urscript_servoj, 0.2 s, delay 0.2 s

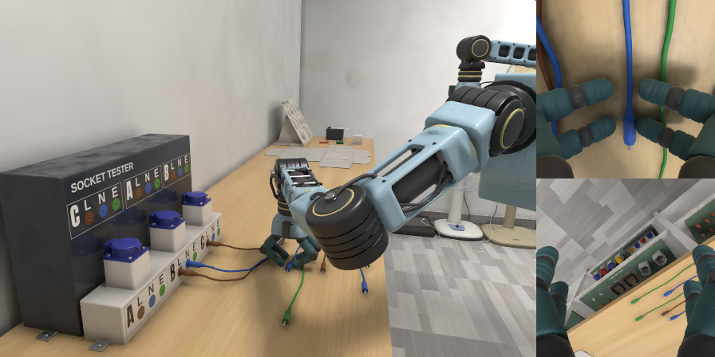R joints 146 69 -121 128 118 -96 -35, 345 -249 268, 0 0 -100, 0 100 0, 112, tips 19 -66 131, 19 66 131, -19 66 131, -19 -66 131. L joints 9 61 -20 113 60 -92 66, 398 338 -7, 0 -2 -100, -81 -59 1, 17, tips 19 16 109, 19 -17 109, -19 -16 109, -19 17 109. Torso joints 661. Base. Camera -222 856 416, 78 -57 -26, -59 -81 0
servoj([2.5425, 1.1965, -2.1088, 2.2270, 2.0584, -1.6820, -0.6066]) # right
rq_move(0) # right
set_thumb([0.019, -0.066, 0.131]) # right
set_index([0.019, 0.066, 0.131]) # right
set_middle([-0.019, 0.066, 0.131]) # right
set_ring([-0.019, -0.066, 0.131]) # right
servoj([0.1526, 1.0595, -0.3454, 1.9707, 1.0526, -1.6087, 1.1501]) # left
rq_move(217) # left
set_thumb([0.019, 0.016, 0.109]) # left
set_index([0.019, -0.017, 0.109]) # left
set_middle([-0.019, -0.016, 0.109]) # left
set_ring([-0.019, 0.017, 0.109]) # left
set_torso([0.661])
set_base([0.000, 0.000, 0.0000])

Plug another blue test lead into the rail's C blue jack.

servoj([0.1230, 1.0707, -0.3352, 1.9896, 1.0450, -1.5870, 1.1753]) # left
rq_move(216) # left
set_thumb([0.019, 0.017, 0.109]) # left
set_ring([-0.019, 0.016, 0.109]) # left
